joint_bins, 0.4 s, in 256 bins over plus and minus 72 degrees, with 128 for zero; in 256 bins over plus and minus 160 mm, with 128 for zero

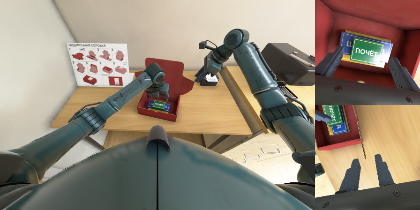R joints 54 33 -32 86 67 -100 -44, 557 -211 1027, 17 35 -92, 96 -26 8, 28. L joints 50 6 -54 85 34 -97 40, 515 -7 919, 26 -8 -96, -25 -97 1, 84. Torso joints 451. Base. Head 0 52. Camera 105 0 1372, 62 0 -79, 0 -100 0

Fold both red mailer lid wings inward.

128 128 128 128 128 128 128 65 126 151 128 162 115 147 123 72 128 128 128 128 128 128
